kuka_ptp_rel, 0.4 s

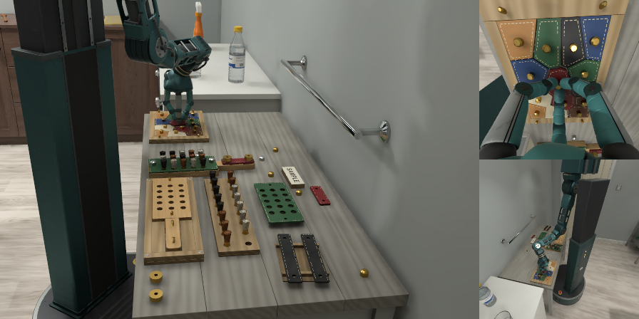R joints -92 9 76 40 -88 85, -3 339 37, 0 0 -100, 100 8 0, 7, tips 0 -12 153, 9 5 152, -12 7 153. Torso joints 762. Base. Camera 821 -853 576, -40 81 -43, 89 46 5

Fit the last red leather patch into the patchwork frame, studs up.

PTP_REL {A1 0.00, A2 0.31, A3 -1.93, A4 0.05, A5 1.24, A6 -1.03}
GRIP(0.0)
